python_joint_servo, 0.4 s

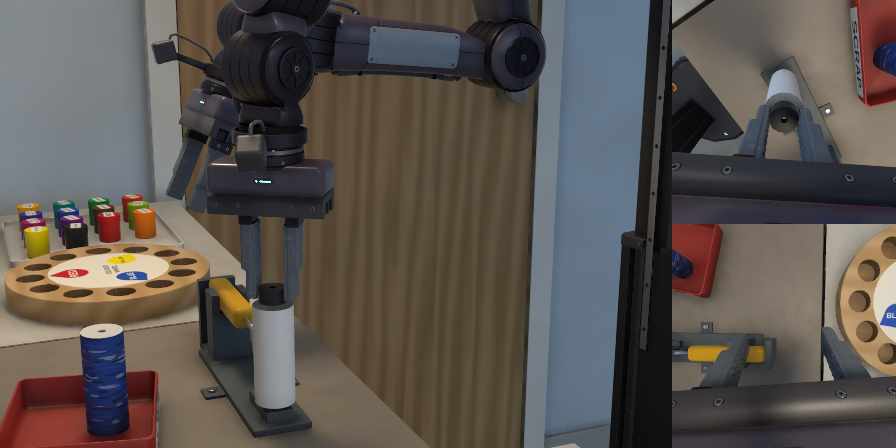R joints -12 0 6 113 -6 -75 6, 474 -265 183, 42 -4 -91, -9 -100 0, 70. L joints 88 -5 -132 67 -49 13 -146, 497 -13 143, 0 0 -100, 72 -69 1, 26. Torso joints 945. Base. Camera 913 781 428, -51 -83 -24, -85 53 -1
right.servo_j([-0.211, -0.002, 0.113, 1.964, -0.113, -1.313, 0.104])
right.gripper.move(0.070)
left.servo_j([1.535, -0.088, -2.312, 1.165, -0.857, 0.229, -2.548])
left.gripper.move(0.026)
torso.move(0.945)
base.move(0.000, 0.000, 0.000)

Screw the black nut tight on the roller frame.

right.servo_j([-0.210, -0.002, 0.113, 1.966, -0.114, -1.316, 0.104])
left.servo_j([1.626, -0.180, -2.501, 1.200, -0.680, 0.348, -3.012])
left.gripper.move(0.039)
torso.move(0.944)
